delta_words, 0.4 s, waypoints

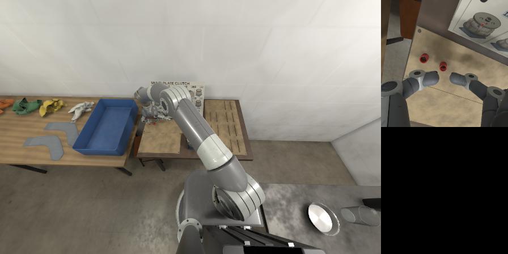R -293 828 592, 0 100 0, 95 0 32, 18, tips 0 -22 158, 30 124 157, 0 19 161, -30 125 157. Camera 874, 0 84 55, 100 0 0

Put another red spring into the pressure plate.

R left 1 down 25 away 3 tipaway 0t500500500i500500501m500500500r500500500
